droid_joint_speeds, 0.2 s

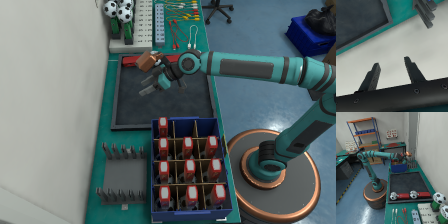R joints 12 -10 107 32 34 -25, 722 -79 244, 81 12 -57, 0 98 21, 54. Base. Camera 597 547 1014, 2 -55 -83, -100 -4 0

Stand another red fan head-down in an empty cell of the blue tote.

[0.39, 0.45, -0.50, -0.33, 0.89, -0.09, 0.51, 0.000, 0.000, 0.00]
